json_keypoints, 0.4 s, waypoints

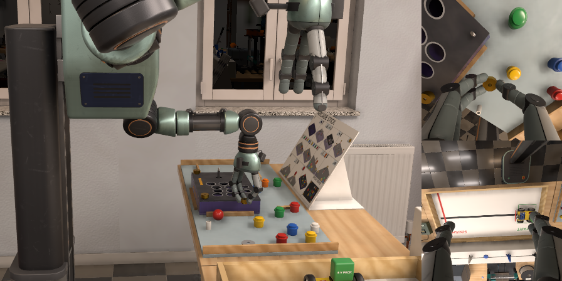R 330 -399 534, 0 0 -100, 0 100 0, 126, tips 0 -75 146, 12 74 147, -12 74 147. L 410 420 86, -1 -1 -100, 63 -78 0, 12, tips 0 14 143, 12 -14 146, -12 -16 146. Base. Camera 101 -1175 649, 12 97 -23, 99 -12 2
{"right": {"points": [330.1, -399.3, 654.1, 330.0, -472.3, 534.1, 329.9, -326.2, 534.1], "thumb": [0.0, -74.9, 145.6], "index": [11.5, 73.7, 146.7], "middle": [-11.5, 73.7, 146.7]}, "left": {"points": [410.4, 420.5, 205.6, 419.7, 406.9, 85.6, 399.4, 432.2, 85.6], "thumb": [0.0, 14.4, 143.3], "index": [11.5, -14.3, 145.8], "middle": [-11.5, -15.8, 145.6]}, "base": [0.0, 0.0, 0.000]}

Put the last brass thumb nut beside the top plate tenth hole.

{"right": {"points": [330.3, -399.1, 654.1, 330.1, -472.1, 534.1, 330.0, -326.0, 534.2]}, "left": {"points": [445.6, 471.4, 217.4, 455.2, 469.1, 97.4, 435.7, 473.4, 97.4], "thumb": [0.0, -13.7, 126.8], "index": [11.5, 9.7, 134.5], "middle": [-11.5, 9.5, 133.8]}, "base": [0.0, 0.1, 0.000]}
